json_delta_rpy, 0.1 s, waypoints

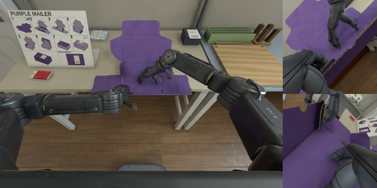R 571 -39 833, 1 1 -100, 5 100 1, 81, tips 12 -8 104, 17 87 105, 2 90 104, -11 90 102, -24 88 86. L 458 76 858, 17 -2 -99, -98 13 -17, 51, tips 13 -8 104, 18 -71 105, 3 -71 105, -10 -71 102, -23 -73 92. Base. Head 0 55. Camera 123 0 1373, 57 0 -82, 0 -100 0

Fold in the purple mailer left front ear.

{"right": {"position": {"x": -1.6, "y": -1.9, "z": -7.5}, "rotation": {"roll": -1.0, "pitch": 0.5, "yaw": 0.2}, "grip": 0.99, "thumb": {"thumb_x": 0.0, "thumb_y": -1.1, "thumb_z": 0.4}, "index": {"index_x": 0.1, "index_y": 0.4, "index_z": -0.2}, "middle": {"middle_x": 1.7, "middle_y": -0.7, "middle_z": 1.3}, "ring": {"ring_x": -0.1, "ring_y": -0.4, "ring_z": -0.4}, "little": {"little_x": 0.0, "little_y": -0.1, "little_z": 0.1}}, "left": {"position": {"x": 14.6, "y": 13.0, "z": 6.0}, "rotation": {"roll": 0.0, "pitch": 0.1, "yaw": 0.6}, "thumb": {"thumb_x": 0.0, "thumb_y": 0.1, "thumb_z": 0.0}, "index": {"index_x": 0.3, "index_y": 0.1, "index_z": 0.1}, "middle": {"middle_x": 0.0, "middle_y": -0.2, "middle_z": 0.0}, "ring": {"ring_x": 0.0, "ring_y": -0.7, "ring_z": 0.0}, "little": {"little_x": 0.1, "little_y": 0.0, "little_z": 0.0}}, "base": {"forward": -0.7, "left": 0.2, "turn_left": 0.0}}
